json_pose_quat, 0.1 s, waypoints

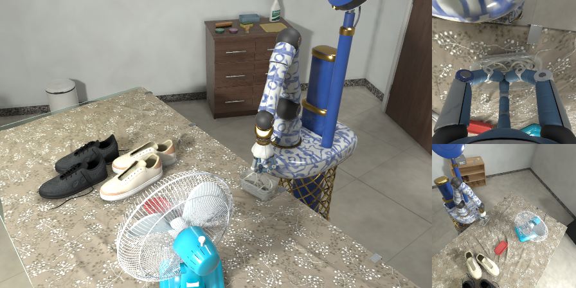R 306 113 92, -2 -1 -100, 42 91 -1, 4, tips 0 -10 133, 9 6 133, -8 5 134. Camera 1308 1118 1154, -50 -67 -55, -80 60 0
{"arm": {"position": [0.306, 0.113, 0.092], "rotation": [0.011, -0.217, -0.976, 0.005], "gripper": 0.004, "thumb": [0.000, -0.010, 0.133], "index": [0.009, 0.006, 0.133], "middle": [-0.008, 0.005, 0.134]}}

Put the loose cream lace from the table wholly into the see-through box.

{"arm": {"position": [0.324, 0.104, 0.084], "rotation": [0.007, -0.109, -0.994, 0.003], "gripper": 0.000, "thumb": [0.000, -0.002, 0.128], "index": [0.000, 0.000, 0.126], "middle": [0.002, -0.001, 0.126]}}
